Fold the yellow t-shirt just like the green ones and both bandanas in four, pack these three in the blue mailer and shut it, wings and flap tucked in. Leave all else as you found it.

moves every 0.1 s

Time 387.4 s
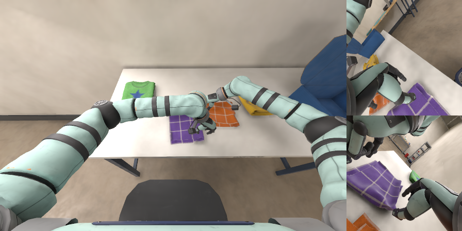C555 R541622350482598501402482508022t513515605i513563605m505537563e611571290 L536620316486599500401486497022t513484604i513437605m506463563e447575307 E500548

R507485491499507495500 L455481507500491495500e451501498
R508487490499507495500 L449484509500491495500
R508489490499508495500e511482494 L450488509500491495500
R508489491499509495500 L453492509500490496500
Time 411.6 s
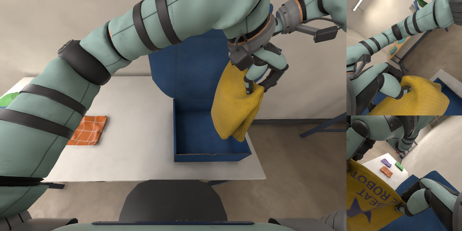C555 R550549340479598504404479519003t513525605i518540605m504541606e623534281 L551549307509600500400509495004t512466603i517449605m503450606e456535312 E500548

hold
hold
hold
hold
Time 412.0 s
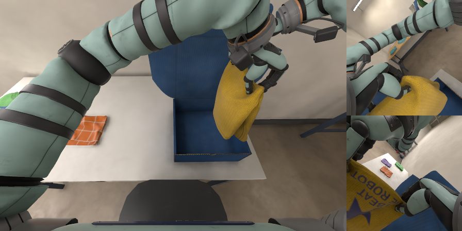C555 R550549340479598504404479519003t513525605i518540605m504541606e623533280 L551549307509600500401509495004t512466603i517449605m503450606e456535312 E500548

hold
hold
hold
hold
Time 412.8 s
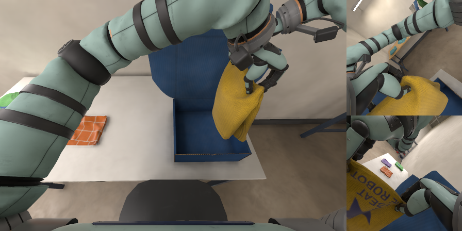C555 R550549340479598504404479519003t513525605i518540605m504541606e623534280 L551549307509600500401509495004t512466603i517449605m503450606e456535312 E500548

hold
Ri496476485
hold
hold
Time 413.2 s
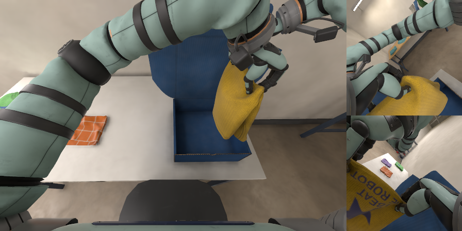C555 R550549340479598504404479519003t513525605i518540605m504541606e623534280 L551549307509600500401509495004t512466603i517449605m503450606e456535312 E500548

hold
hold
hold
hold
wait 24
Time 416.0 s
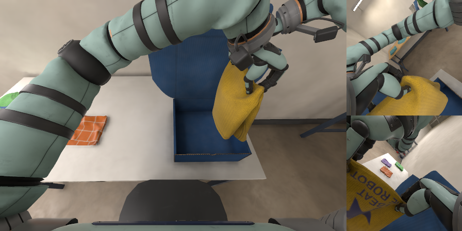C555 R550549340479598504404479519003t513525605i518540605m504541606e623534280 L551549307509600500401509495004t512466603i517449605m503450606e456535312 E500548

R502502500 L502503500
R506507501 L506507501500500501500
R510512503 L510511503500500502500
R512515504 L512514504500500502500
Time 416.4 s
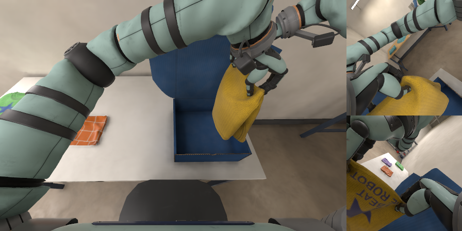C555 R553552341479598504404479519003t513525605i518540605m504541606e624535280 L553552308507600500400507495004t512466603i517449605m503450606e459537311 E500548

R513517504500500499500 L513518503500500502500
R513519503 L513520503501500502500
R512521502500501499500 L512521502501500502500
R511521502500502500500 L511521502500500502500
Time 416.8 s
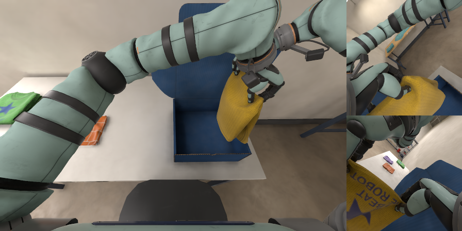C555 R559561343480598504404480520003t513525605i518540605m504541606e626539277 L559561310503600500400503496004t512466603i517449605m503450606e465541310 E500548

R511521502500502500500 L511522501
R511522501500502500500 L511522501500500501500
R509521500501502500500 L509520501
R507519500501502499500 L508519500501500501500
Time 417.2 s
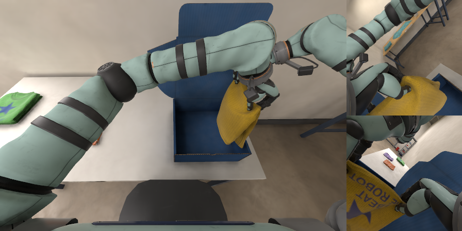C555 R564572344479598505405479523003t513525605i518540605m504541606e628543274 L564572311501600500400501496004t512466603i517449605m503450606e470546309 E500548

R505515500500502499500 L505515499
R504510499 L503510499
R501504499 L501505499
R499500499
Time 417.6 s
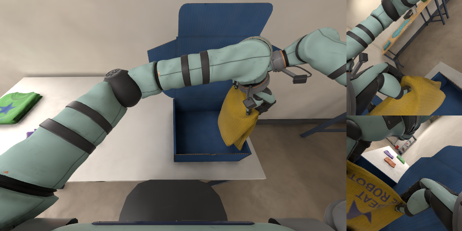C555 R566577344480598505405480524003t513525605i518540605m504541606e628545273 L567577311500600500400500496004t512466603i517449605m503450606e472549308 E500548

hold
hold
hold
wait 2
R499504499 L499504499
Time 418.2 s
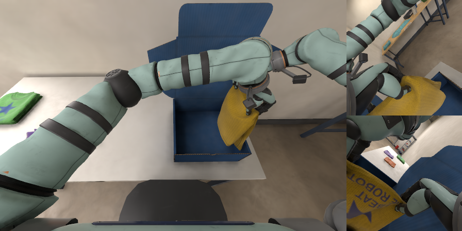C555 R566578344480598505405480524003t513525605i518540605m504541606e628545273 L567578311501600500400501496004t512466603i517449605m503450606e472549308 E500548

R499510500 L498510500
R498515501e499506502 L498515501500500501500
R495518501500499501500e498508504 L496518501500500502500
R488518500500498502500 L488519500500500504500
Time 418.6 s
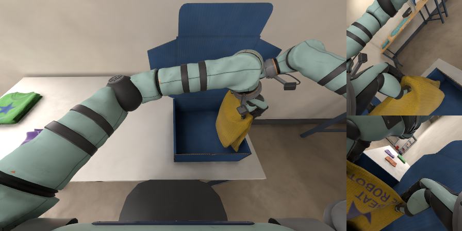C555 R565584345480598505405479524003t513525605i518540605m504541606e628547274 L566584312499600500400499496004t512466603i517449605m503450606e471553308 E500548

R481518500501498502500 L481518500500500505500
R477516499501497502500 L477516499500499505500
R476515498501496502500 L475514498499499505500
R475514499501496502500 L476514499499500505500t505470483
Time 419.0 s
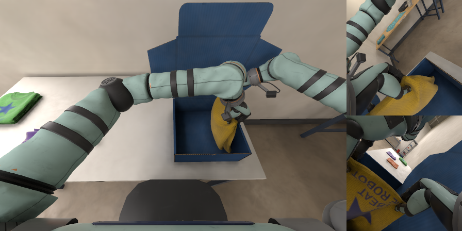C555 R555593345476597505405475518003t513525605i518540605m504541606e626554278 L555593312491600500401491495004t512466603i517449605m503450606e465556310 E500548

R476513499501496502500 L477514499500501505500
R477514499501496502500 L477515499500500505500
R477515499500496502500 L477515499500500505500
R479515498500497502500 L479514499499500505500
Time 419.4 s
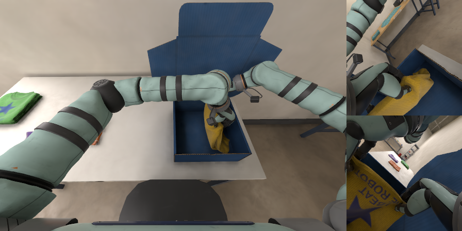C555 R545600345473596503405473512003t513525605i518540605m504541606e621560283 L546600312484599500401484496004t512466603i517449605m503450606e458559311 E500548

R481513498501497502500 L482513498499500504500
R485510499 L486510499500500503500
R489507499500499501500 L489507499500500503500
R494503499500499500500 L493503499
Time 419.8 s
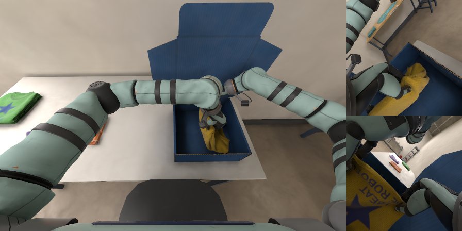C555 R540605345471596503405471510003t513525605i518540605m504541606e618565285 L540605312480598499402480495004t512466603i517449605m503450605e454561311 E500548

hold
hold
hold
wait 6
R495502499500499501500 L496502499
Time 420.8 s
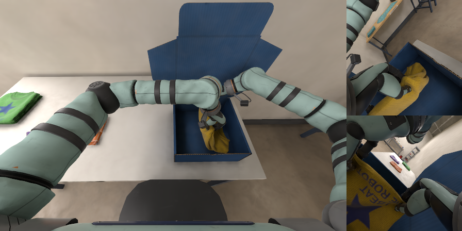C555 R539605345471596503405471509003t513525605i518540605m504541606e618565286 L540605312479598499402479496004t512466603i517449605m503450605e453561311 E500548

R491506499 L491507499500500502500
R488510499500498501500 L487511499500500503500
R485513499501498501500e489509507 L485513499500500503500
R483516499501498501500 L483516499500500504500
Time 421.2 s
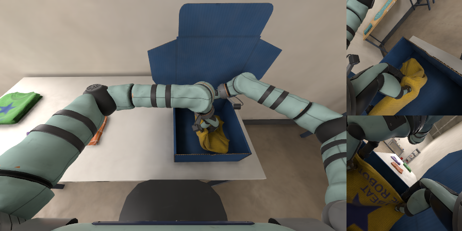C555 R534611345469595502405469506003t513525605i518540605m504541606e614569288 L534611312475597499403475496004t512467603i517449605m503450605e450563311 E500548

R481517499501497501500 L482518499500500504500e490512498
R481519499500497501500 L482520499500500504500
R482519500500498501500 L482519500500500505500
R482519499501498501500 L482519500500500505500
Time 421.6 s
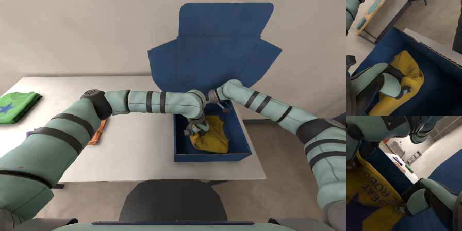C555 R526620345468595501405468502003t513525605i518540605m504541606e608575291 L526620312469595499405469496004t512467603i517450605m503450605e446567310 E500548

R483520499501498501500 L483520499500500504500
R484518499500498501500 L485519499500500503500
R486516499500498501500 L487516499500500503500
R489513499 L489513499500500503500
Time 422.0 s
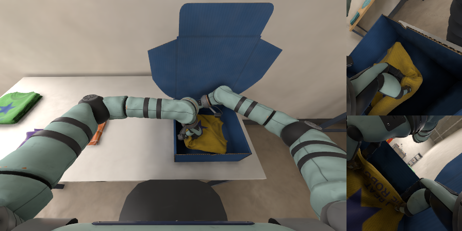C555 R520629345466594500406466499003t513525605i518540605m504541606e602582292 L520629312464593499407464496004t512467603i517450605m503450605e442571309 E500548

R492509499 L492509499500500502500i499522489
R496504499 L495504499
hold
L499499499m501513494
R499498499
Rt504538481i496476485 Li497521490
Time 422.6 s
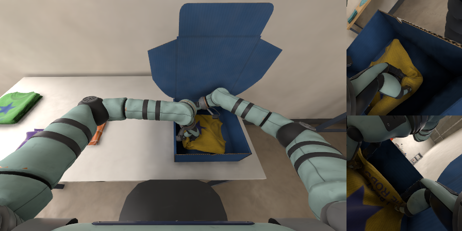C555 R518631345466594500406466499003t513525605i518540605m504541606e600584292 L519631312463593499407463496004t513467603i519450605m504450606e441573308 E500548

Rt502529488i498486492m500495495 Lt503479490i498514494m500507496
Rt500508497i500507500m499510499 Lt501499498i498500499m500496499
Rt499493500i500518501m499520501 Lt500514501i499490501m500489500
Rt499489500i500519500m500516500 Lt500516501i499488500m500489500
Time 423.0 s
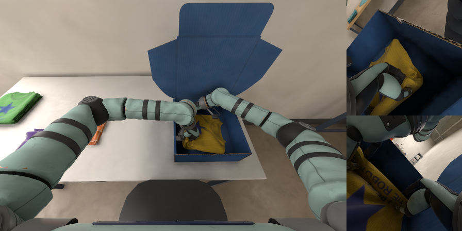C555 R518631345466594500406466499016t513525604i518552606m503555606e600584293 L519631312463593499407463496017t513474604i518445605m504443605e441573308 E500548

Rt499487501i499517499m500512500 Lt500516501i499489500m500491500
Rt500494500i500507499m500504499 Lt500507500i500496500m500497500
Rt500499500i500501500m500501500 Lt500501500
hold
R499499499 L499499499
Ri500499500
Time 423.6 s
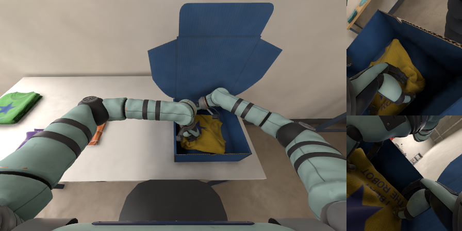C555 R518631345466594500406466499032t512517605i518562605m503562605e599584293 L519631312463593499407463496032t513483604i518438605m504438605e441573308 E500548

R499499499 L499499499
hold
R499499499 L499499499
L499500499
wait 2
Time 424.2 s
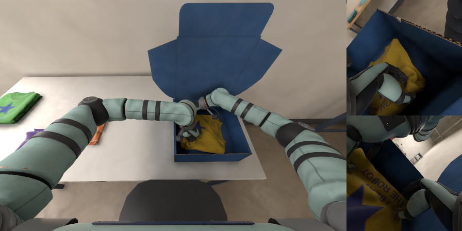C555 R518631345466594500406466499032t512517605i518562605m503562605e599584293 L518631312463593499407463496032t513483604i518438605m504438605e441573308 E500548

hold
R499493499 L499492499
R499486499 L499485499500500499500
R500479498e504488504 L499479499500500498500
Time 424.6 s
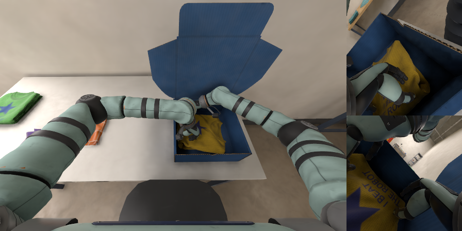C555 R518628345466594500406466499032t512517605i518562605m503562605e600583293 L518627312464593499407464496032t513483604i518438605m504438605e440571309 E500548

R499474498e506484505 L499474499500500498500
R499469498500500499500 L498469499500500496500
R500465497500501497500 L497466498500500494500
R500463495500503496500 L495463498500500492500
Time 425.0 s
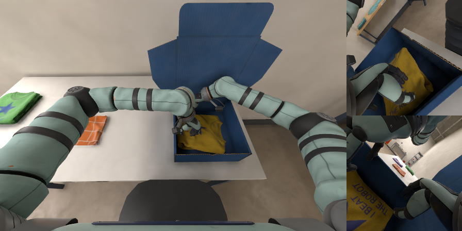C555 R518614344469595501405469501032t512517605i518562605m503562605e604574295 L518614312471596499404471496032t513483604i518438605m504438605e436564310 E500548

R499463492499504495500 L493463498500500491500
R499468491499503495500 L491469498500500492500e480495498
R499475491500503495500 L489476498500500492500
R498482492500503496500 L487482498500499494500
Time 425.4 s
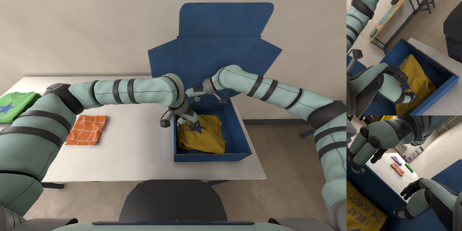C555 R519602341477597502403477507032t512517605i518562605m503562605e608562296 L514601312484599500401484495032t513483604i518438605m504438605e427561310 E500548

R495486493499502497500 L485486499500497496500
R491489492499502497500 L482489499500497497500
R488489492500502497500 L478490499500497497500
R484489492500502497500 L474491499500497496500
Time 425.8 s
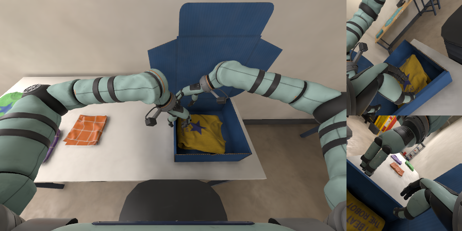C555 R515598339481598502402481509032t512517605i518562605m503562605e607557298 L507597311488599500401488491032t513483604i518438605m504438605e417559307 E500548

R481491492499502497500e488487510 L471492499500497496500
R478492492499502497500 L468492499500498497500
R476492492500502497500 L464493499500498497500
R474494491500502496500 L461494498500497497500
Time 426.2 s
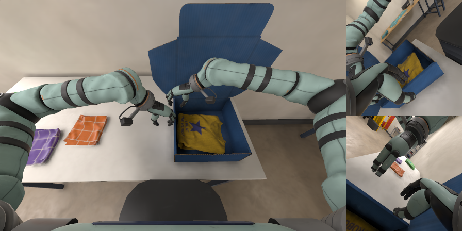C555 R505595335486599502402486513032t512517605i518562605m503562605e601551302 L491595311495600500401495486032t513483604i518438605m504438605e402559298 E500548

R472495491500502496500 L460495498500497497500
R472495492500501497500 L461496499500498497500
R474496493500501498500 L463497499500498498500
R479498494500502499500 L469498499500498499500
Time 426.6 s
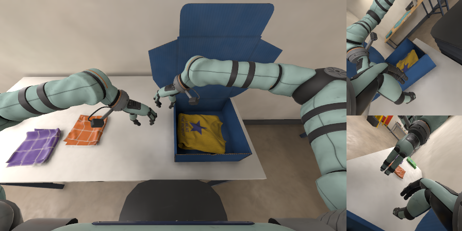C555 R493593332491600502402491516032t512517605i518562605m503562605e591548308 L475593311499600500402499483032t513483604i518438605m504438605e386556284 E500548

R484498495500501499500 L478499499500498499500
R492498497 L489499499e493502489
hold
hold
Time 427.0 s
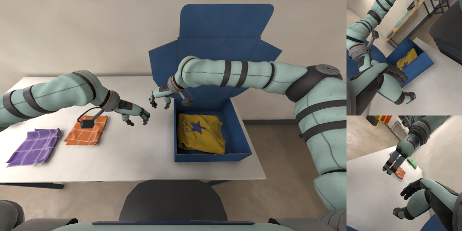C555 R490594332492600502402492516032t512517605i518562605m503562605e587547310 L470594311500600500402500481032t513483604i518438605m504438605e382556278 E500548

R502499499
hold
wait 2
R502499499 L502499499
hold
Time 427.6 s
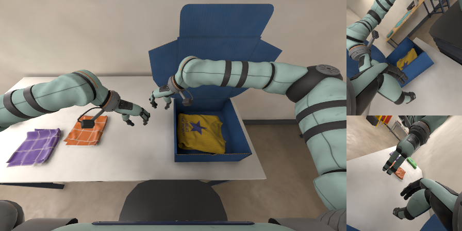C555 R490594332492600502402492516032t512517605i518562605m503562605e587547309 L471594311500600500402500481032t513483604i518438605m504438605e382556278 E500548

hold
hold
R501498498
B500505500
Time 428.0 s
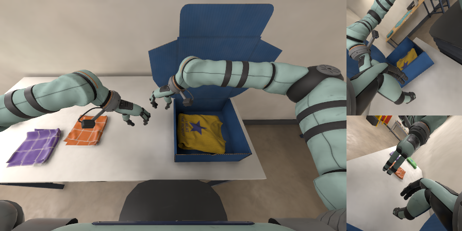C555 R491594332492600502402492516032t512517605i518562605m503562605e588547309 L471594311500600500402500481032t513483604i518438605m504438605e382556278 E500548

B500514500
B499525500
B499534501
B499543501
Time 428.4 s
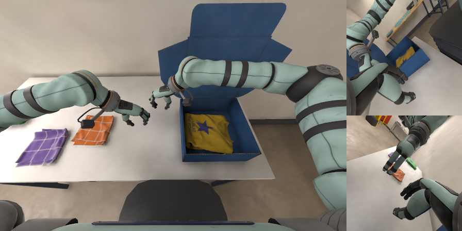C555 R490594332491600502402491516032t512517605i518562605m503562605e585547309 L470594311500600500402500481032t513483604i518438605m504438605e380556278 E500548

B498550501
B498557501
B499562501
B498564501
